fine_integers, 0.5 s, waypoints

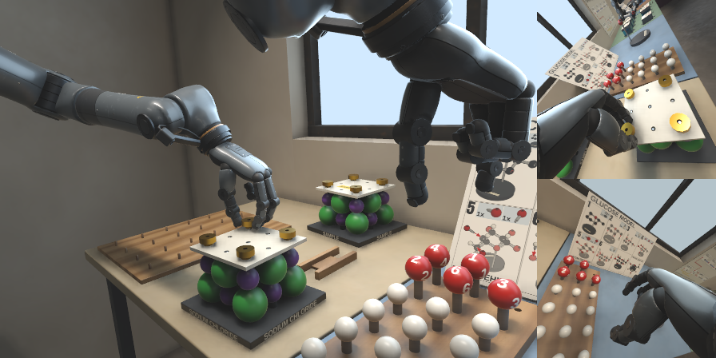R 502 -399 244, 0 0 -100, 92 -40 0, 40, tips 17 8 124, 27 84 125, 6 44 75, -13 40 67. L 513 -26 129, -2 1 -100, -55 84 2, 21, tips 17 -28 124, 25 -66 125, 6 -66 125, -13 -40 67. Base. Camera 174 -570 329, 57 80 -20, 80 -59 -8
50180,-39932,24437,26282,17183,33,3961,1719,781,12363,2693,8394,12481,560,4390,7509,-1311,4041,6699,51312,-2613,12915,8886,-29963,-191,2148,1686,-2817,12399,2525,-6616,12490,560,-6614,12510,-1312,-4041,6673,0,0,0

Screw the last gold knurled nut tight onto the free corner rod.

50187,-39972,24397,26283,17180,30,3946,1711,816,12363,2679,8384,12465,560,4383,7532,-1314,4052,6715,51366,-2650,12914,6377,-30693,-52,290,1872,-4308,11878,2424,-5798,12261,560,-5832,12161,-1316,-4046,6195,3,1,-1
